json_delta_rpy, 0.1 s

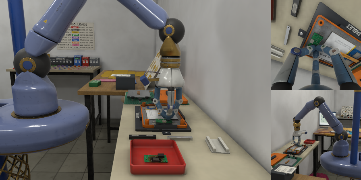R 510 -85 838, 1 -1 -100, 3 100 -1, 1, tips 0 -9 145, 7 5 146, -7 3 145. Base. Camera 398 -673 1047, 1 98 -22, 100 -1 1

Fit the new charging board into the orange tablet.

{"arm": {"position": {"x": -0.4, "y": 0.3, "z": -2.2}, "grip": 0.00}}
